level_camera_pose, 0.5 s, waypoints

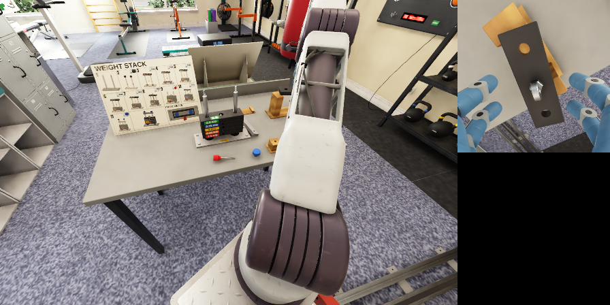R 333 344 814, 0 100 -2, 29 2 96, 82, tips 18 -49 146, 18 49 147, -18 49 147, -18 -49 147. Base. Head -41 46. Camera 1328, 0 72 69, 100 0 0
R583586454500600498529502596082t500500500i500500500m500500500r500500500 B500500500 E500500

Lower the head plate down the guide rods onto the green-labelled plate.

R585599454500600499530501596082m500501500
